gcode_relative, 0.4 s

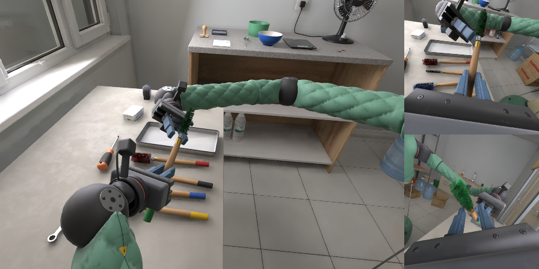R 816 -120 242, -43 90 4, 72 31 62, 30. L 820 -37 200, -17 -89 -42, -98 18 0, 16. Camera 680 308 577, 14 -79 -59, -98 -20 4

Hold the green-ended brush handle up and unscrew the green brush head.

T1 G91 G1 X-9.4 Y-1.2 Z-2.7 A-1.9 B36.1 C-26.8 S30.3
T2 G91 G1 X-0.1 Y-0.3 Z0.1 A0.0 B0.0 C0.0 S0.0
